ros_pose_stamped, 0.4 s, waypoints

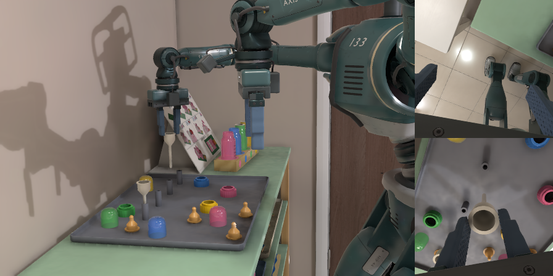R 559 -305 209, 1 0 -100, -89 -46 -1, 35. L 367 273 294, 0 0 -100, 0 -100 0, 110. Base. Camera 452 1205 468, 0 -98 -19, -100 1 -3
right_pose: {position: {x: 0.5593, y: -0.3047, z: 0.2090}, orientation: {x: -0.854, y: 0.520, z: -0.002, w: 0.003}}
right_gripper: {position: 0.0355}
left_pose: {position: {x: 0.3666, y: 0.2732, z: 0.2937}, orientation: {x: 1.000, y: 0.001, z: 0.000, w: 0.000}}
left_gripper: {position: 0.1100}
base: {forward: 0.0000, left: 0.0000, turn_left: 0.000}

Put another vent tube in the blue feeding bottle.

right_pose: {position: {x: 0.4957, y: -0.4316, z: 0.2341}, orientation: {x: -0.848, y: 0.529, z: -0.001, w: 0.000}}
right_gripper: {position: 0.0329}
left_pose: {position: {x: 0.3666, y: 0.2734, z: 0.2937}, orientation: {x: 1.000, y: 0.001, z: 0.000, w: 0.000}}
base: {forward: -0.0001, left: -0.0001, turn_left: 0.000}
